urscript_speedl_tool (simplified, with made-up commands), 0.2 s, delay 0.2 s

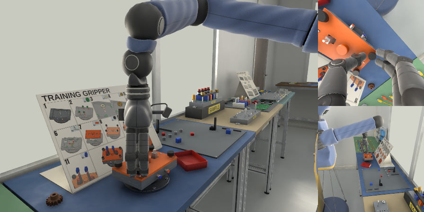R -54 259 530, -1 100 -4, 2 -4 -100, 24, tips 0 -24 177, 15 22 178, -15 23 178. Base. Camera 342, 0 19 98, 100 1 0

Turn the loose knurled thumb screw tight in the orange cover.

speedl(in_tool([-0.006, 0.001, -0.001, 0.03, 0.06, -1.81]), a=5)
rq_move(215)
set_thumb([0.000, 0.000, 0.000])
set_index([0.000, 0.000, 0.000])
set_middle([0.000, 0.000, 0.000])
set_base([0.000, 0.000, 0.00])
